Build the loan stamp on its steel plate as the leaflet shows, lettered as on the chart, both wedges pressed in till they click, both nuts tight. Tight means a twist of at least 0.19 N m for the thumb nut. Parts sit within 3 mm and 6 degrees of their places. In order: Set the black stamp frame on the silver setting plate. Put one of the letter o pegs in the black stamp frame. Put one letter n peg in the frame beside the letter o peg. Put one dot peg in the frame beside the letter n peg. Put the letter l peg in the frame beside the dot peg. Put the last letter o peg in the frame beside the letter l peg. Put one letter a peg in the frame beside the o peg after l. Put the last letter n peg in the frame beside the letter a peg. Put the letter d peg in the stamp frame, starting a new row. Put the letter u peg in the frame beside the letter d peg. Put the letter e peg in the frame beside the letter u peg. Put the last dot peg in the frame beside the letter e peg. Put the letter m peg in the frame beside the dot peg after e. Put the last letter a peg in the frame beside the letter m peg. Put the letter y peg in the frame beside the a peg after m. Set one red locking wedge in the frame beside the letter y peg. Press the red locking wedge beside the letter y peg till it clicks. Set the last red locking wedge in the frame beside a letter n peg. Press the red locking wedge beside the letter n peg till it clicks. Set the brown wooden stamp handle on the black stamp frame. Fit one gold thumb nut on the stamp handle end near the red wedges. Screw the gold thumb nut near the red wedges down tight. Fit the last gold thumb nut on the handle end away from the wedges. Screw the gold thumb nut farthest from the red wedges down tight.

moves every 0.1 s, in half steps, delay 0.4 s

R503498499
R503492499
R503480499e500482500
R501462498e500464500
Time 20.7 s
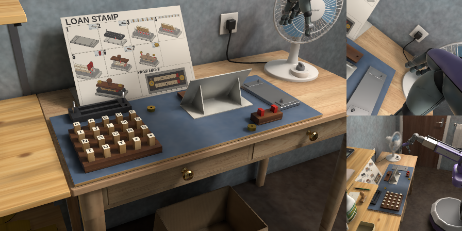C530 R591576515500600500462500593093t515490622i521603619m504605623r487605619l472601598e612532467

R501448498e500450500
R501444498e500446500
R503448499e500450500
R503456499e500458500
R503474499e500474500
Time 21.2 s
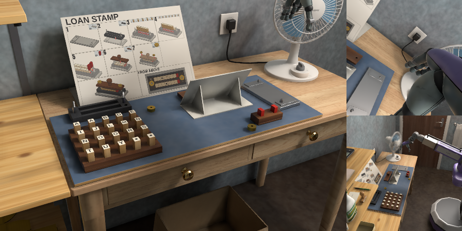C530 R591571515500600500462500593093t515490622i521603619m504605623r487605619l472601598e612528467

hold
hold
hold
hold
hold
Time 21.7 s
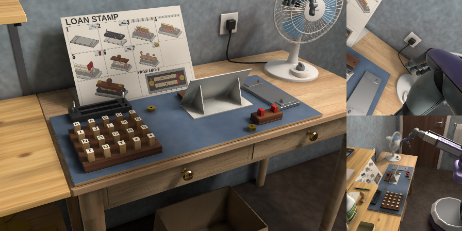C530 R591561515500600500462500593093t515490622i521603619m504605623r487605619l472601598e612517467

B501501500
B506509500
B514522500
B522533500
B527539500
R497500501 B526538500
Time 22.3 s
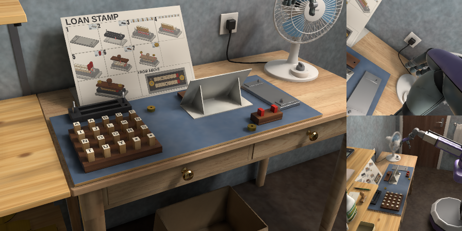C530 R591561515500600500462500593093t515490622i521603619m504605623r487605619l472601598e612517467

B520530500
B511517500
hold
hold
hold
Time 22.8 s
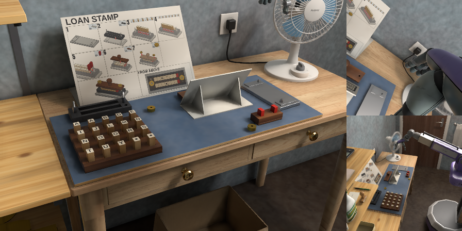C530 R569562520500600500462500593093t515490622i521603619m504605623r487605619l472601598e589517472

hold
R471530508487498495500t500502500i500498501m500498500r500498500l500499501
R443562518474496489500t500505500i500496501m500495500r500495500l500497502
R423580525467496485500i500496501m500495500
R421582524466496484500t500504500i500497501m500495500r500496500l500497502
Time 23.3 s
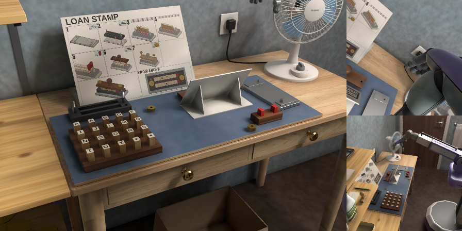C530 R567561520500600500462500593093t515490622i521603619m504605623r487605619l472601598e587517472

R423580520466494484500t500504500i500499500m500495500r500496500l500496502
R425580521465494486500t500505500m500495500r500496500
R425582521467496486500i500499500m500497500r500497500
R427578520468496487500t500502500
R454550514480498492500i500497501
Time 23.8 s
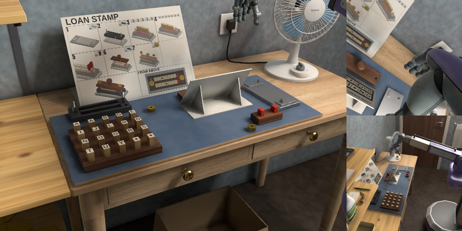C530 R554576523510597480461522589089t515495622i521599620m504600623r488600620l472598600e572525487

R483516506493498497500t500501500i500496501m500499500r500499500l500499500
Rt500500499i500497501m500499500
R503496497t500499500m499500500
Rt500499500m500501500l501499501
hold
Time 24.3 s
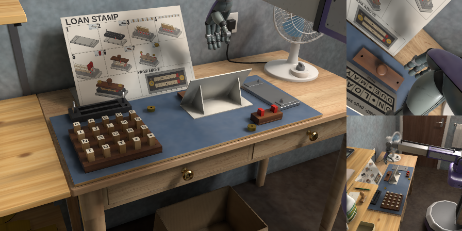C530 R536595528522586454462551578081t515500622i521597621m504595623r488596620l472595602e550538508

Rr500501500
R504496500l500501500
hold
hold
hold
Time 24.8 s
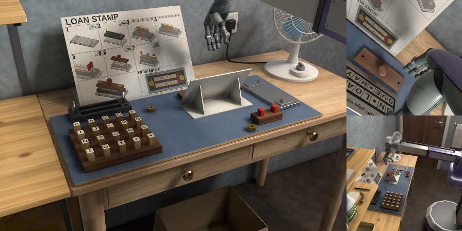C530 R536594527522586455462550578080t515500622i521594622m504595623r488595620l472594602e550538507

R462506482506500502500
R419516465513500505500
R393522455516500509500
R395520455516500509500
R395520455516500509500
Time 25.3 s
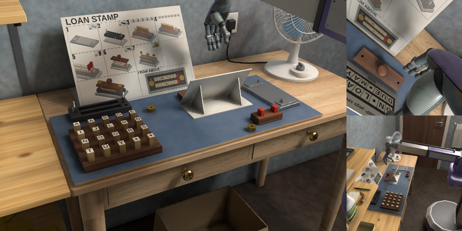C530 R537594528522587455462550578080t515500622i521594622m504595623r488596620l472594602e550538507

R395522455516500509500
R397522456516500509500
R397522456516500509500
R397520456516500509500
R395522455517500511500
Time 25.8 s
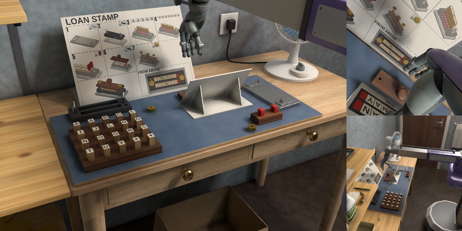C530 R513600519517592466459538583080t515500622i521594622m504596623r488596620l472594602e533543493

R395522455517500511500
R399522457516500509500
R399520457516500509500
R397522456516500509500
R397522456516500509500
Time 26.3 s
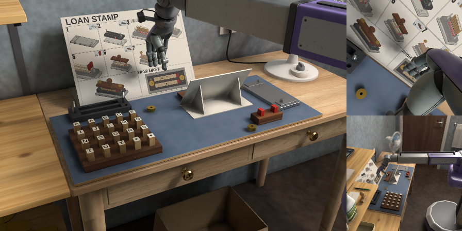C530 R483607507510598480457522587080t515500622i521594622m504596623r488596620l472594602e509552474

R400524459516500509500
R414532463513500510500
R434540471510500506500
R464526483507500505500
R490510494
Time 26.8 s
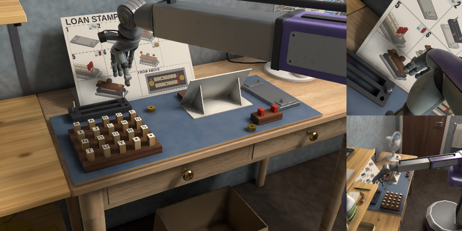C530 R459612498505600492456509589080t515500622i521594622m504596623r488596620l472594602e492558463

hold
hold
hold
R503516499
R501536498
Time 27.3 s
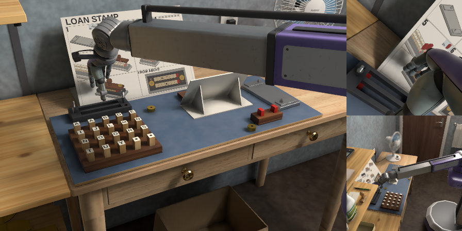C530 R445619493500600500456500590080t515500622i521594622m504596623r488596620l472594602e481566455

R501550498500502500500
R502550496
R503550497
R503546499
R503530499
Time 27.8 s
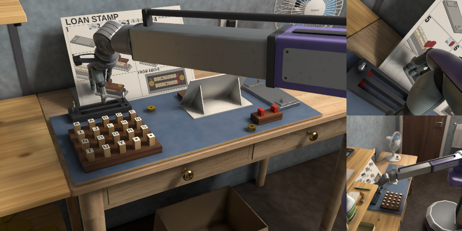C530 R445623493500600500456500590080t515500622i521594622m504596623r488596620l472594602e481569455

hold
hold
hold
Rt500503500i500489501m500497500r500497500l500497501
Rt500505500i500488501m500495500r500496500l500496502
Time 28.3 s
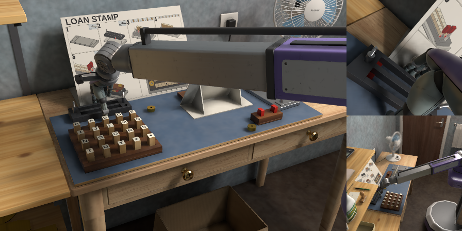C530 R445635492500600500457500590080t515500622i521594622m504596623r488596620l472594602e480580455

Rt500505500i500489501m500495500r500496500l500497501
Rt500504500i500499500m500495500r500496500
Rt500503500m500495500r500496500l500497501
Rt500498500m500495500r500496500l500496501
Rm500495500r500496500
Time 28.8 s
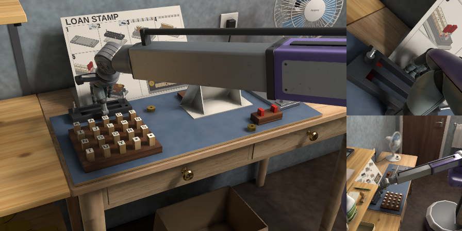C530 R445635492500600500457500590070t515503622i521585623m504592623r488593620l472591603e481580455

Rm500495500r500496500
Rm500495500r500496500l500501500
Rt500506500i500494500m500499499r500494500l500501500
Rt501519499i500487500m500496499r500493500l500497501
Rt501531496i499481499m500493499l500493502
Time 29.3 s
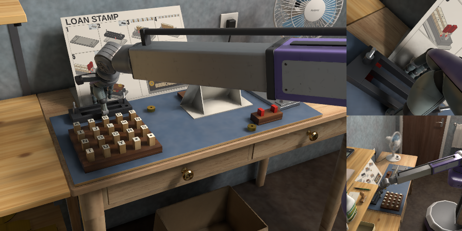C530 R445635492500600500457500590067t515503622i521585623m504585623r488587620l472587605e481580455

Rt501533495i499480499m500490499r500495499l500493502
Rt501535493i499477497m500487498l500495501
Rl500494501
Rr500494500
hold
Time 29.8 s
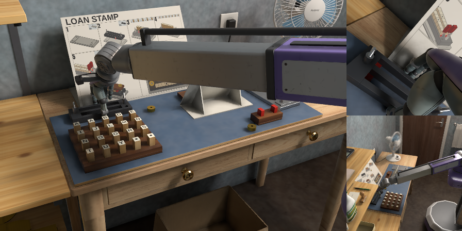C530 R445635492500600500457500590060t516507622i521582623m504583623r488582620l472583606e481580455

R503492499
R503462499
R506428500502504501500
R526406504500514500500
R552404510500524500500
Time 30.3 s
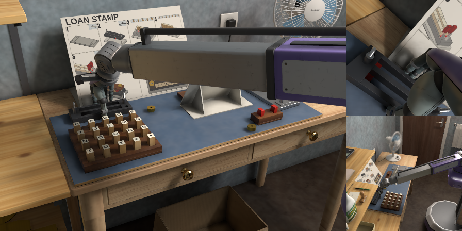C530 R445635492500600500457500590060t516507623i520582623m504582623r487582620l472576607e481580455

R579416519500530500500
R597434522500532500500
R607446524500532500500t499535491
R607446524500532500500
R607446524500532500500
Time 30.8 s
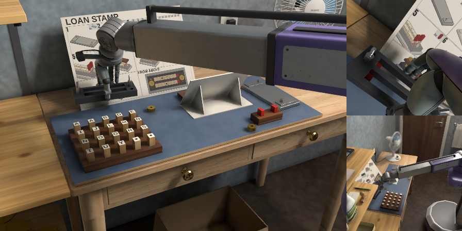C530 R451617494500600500467500594060t516507623i520582623m504582623r487581620l472576607e483566454

R607446524501532498500
R607452524499532497500
R611456525499532497500
R614466527500532500500t498534491i500476497r501494499
R617478526500532500500
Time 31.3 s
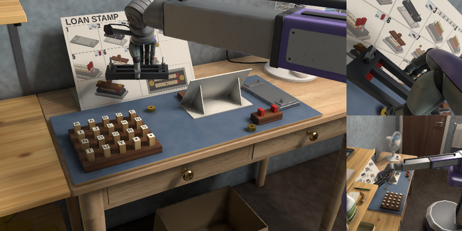C530 R476604500499600500494500600059t516507623i520582623m503582623r487582620l472576607e500554456

R619488527500532500500
R619492527501532498500
R619496527501532498500
R617496526499532497500
R619498527499532497500
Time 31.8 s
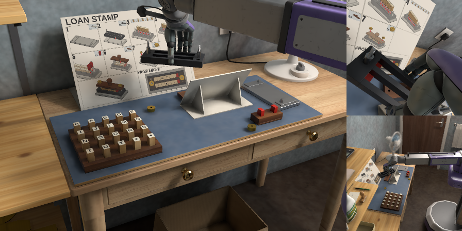C530 R504596506499600500521500598059t515507623i520582623m504582623r487582619l472576607e518546460

R619498527500532500500
R619500527500532500500
R619498527501532498500
R617500526501532498500
R617504526500532500500
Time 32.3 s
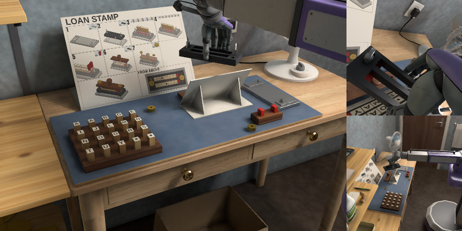C530 R532596513500600500547500588059t515507623i521582623m504582623r487582619l472576607e536546466

R612518526500532500500
R609536525501532498500
R595558521501530498500
R581578518499530497500
R558584513500528500500
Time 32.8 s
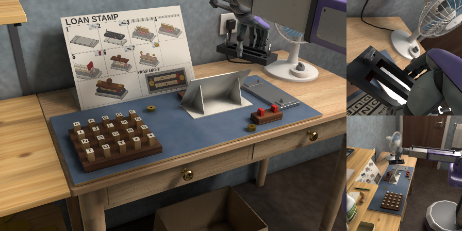C530 R561597520499600500569501572059t515507623i521582623m504582623r487582619l472576607e555546474

R536580506500524500500
R519550501
hold
hold
Rt498534491m501487498
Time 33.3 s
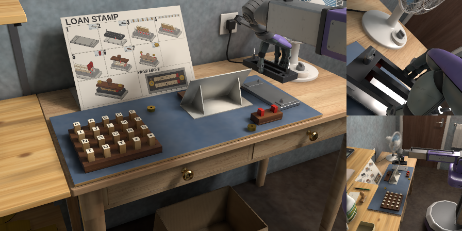C530 R581614524499600500585501552060t515507623i521582623m504582623r487582619l472576607e569559483

hold
R504504502
R509516504500498504500
R509526504500496506500
R508530501
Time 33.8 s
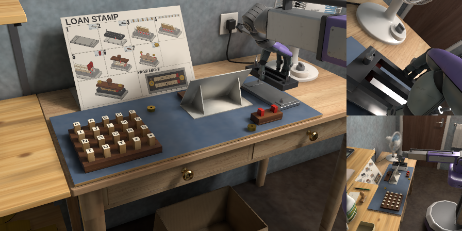C530 R582619525500600500587500549060t515508623i521582623m504582623r488582619l472576607e570565484

R503526499
R503518499
R501510498
hold
hold
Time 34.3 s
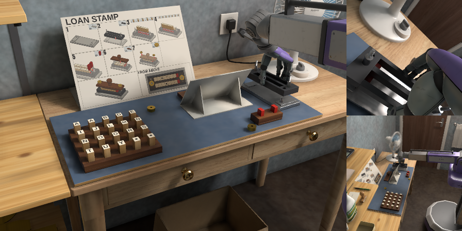C530 R584624525497600500586503551060t514508623i521582623m504583623r488583619l472576607e572569485

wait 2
R503498499501502503500
R502502501501504503500t500533491r500494500
R501506498
R501508498
R501506498
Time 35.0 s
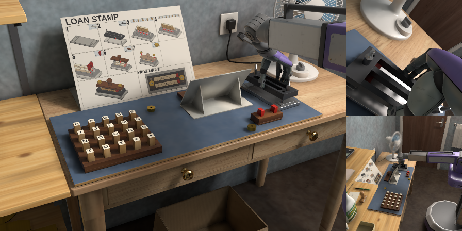C530 R584627525497600500586503551060t514508623i521582623m504583623r488583619l472576607e572571485

R502506501
R503508499
R501508498
R501508498t502533491
R500506500
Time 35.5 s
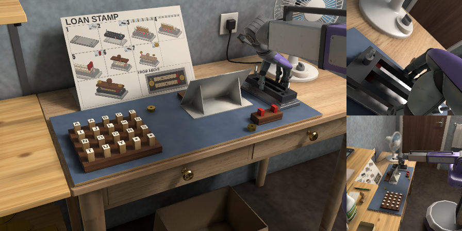C530 R583629525496600500587503549060t514508623i521582623m504583623r487583620l472576607e572573485

hold
hold
R503498499
hold
hold
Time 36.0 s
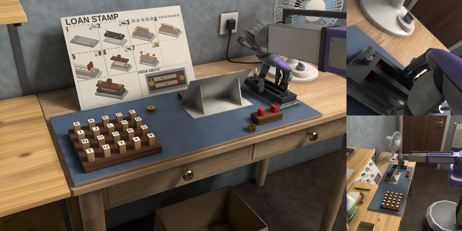C530 R583631525496600500587503549060t514508623i521582623m504583623r487583620l472576607e572575485

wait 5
Rt501524496i500483499m500491499r500496500
R503500499t500507500i500495500m500497500r500499500
Rt500499500i500501500m500501500r500501500
R500502500l500501500
Ri500501500m500501500r500501500
Rt500500499i500501500m500501500r500502500l500502500
R503500499t500497499i500503500m500504500r500504500l500505499
Rt500495499i500507500m500508500r500507500l500509498
Rt500494499i500508499m500509500r500509500l499515496
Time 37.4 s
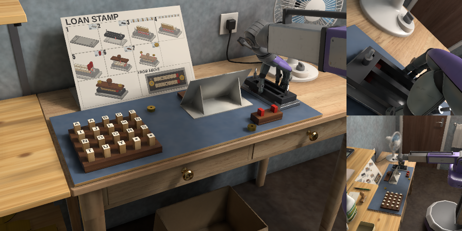C530 R584631525496600500587503549064t515505623i521584623m504584623r487584620l472576607e572575485

Ri500507499m500508500r500508500l501516494
Rt500499500m500503500r500504500l501509496
hold
hold
hold
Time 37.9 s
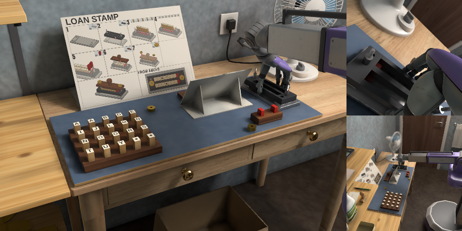C530 R584631525496600500587503549076t515500622i521591622m504592623r487591620l472586605e572575485

R501496498
Rt501501500
R501494498
R500484500
R502470501
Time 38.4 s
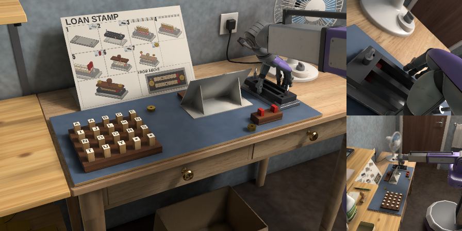C530 R584631525496600500587503549080t514499622i521595622m504595623r487595620l472595601e572575485

R503454499
R503442499
R501442498
R501454498
R501474498
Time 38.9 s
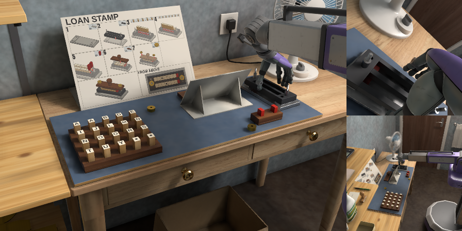C530 R584627525496600500587504549080t515500622i521595622m504595623r487595620l472595601e572573485

hold
hold
Rl500497502
Rm500499500
Rt500497500i499503499m500486498r500493500l500497502
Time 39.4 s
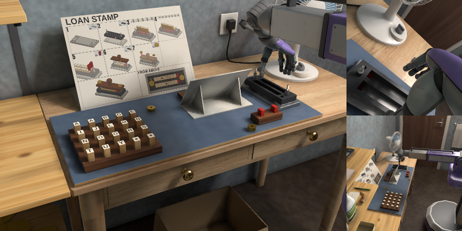C530 R583617525496600500587504549080t515500622i521595622m504595623r487595620l472595601e572563485

Rt500494500i497506498m500468492r501470496l501482503
Rt500491500i495508497m502450473r502451481l505458495
Rt500493500m502460470r503450467l508448476
Rm502479479r501468468l508462470
Rr502486477l504482475
Rm501495493l503495489
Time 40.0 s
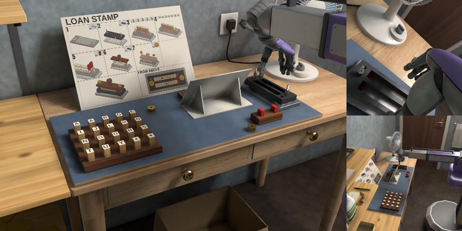C530 R583617525496600500587503549076t515497622i520598621m504579621r487584620l473587605e572563485

Rr501498494l502498493
R490476483500492500500t500504500i500497501
R472444458501480498500t500507500i500494502l501500497
R452434433500472496500t500510500i499491503
R439450417500468496500t500510500i499490503
